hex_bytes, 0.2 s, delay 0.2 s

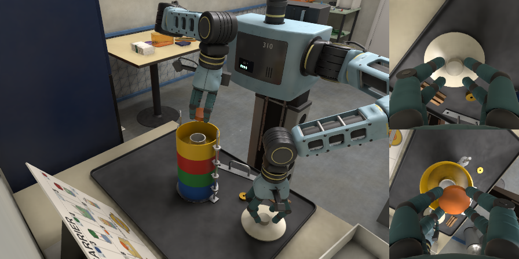R 17 356 635, -15 99 6, 22 -2 98, 32, tips 19 -24 130, 19 25 131, -19 24 131, -19 -24 131. L 187 582 486, 0 100 0, -100 0 3, 28, tips 18 22 131, 19 -22 131, -19 -22 131, -19 22 131. Base. Camera 629, 0 55 84, 100 0 0

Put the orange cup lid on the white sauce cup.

7F380685C800800800D8D8008008008008008008008008008008008007FD8057FE800800800BFF800800800800800800800800800800800800800800800
